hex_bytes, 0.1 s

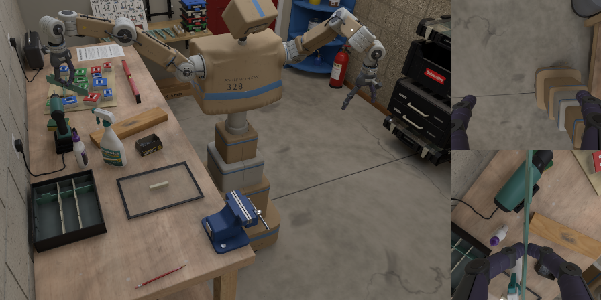R -616 746 1328, -2 100 7, 45 -6 89, 0, tips 0 -8 145, 0 6 146. L 581 818 1333, 0 100 0, -93 0 -37, 126, tips 0 75 146, 0 -74 147. Base. Camera 1965, 1 63 78, 100 -2 0

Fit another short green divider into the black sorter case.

800800800800800800FFF8008008008008008008008008008008008000008008008008008008009157EF7FE
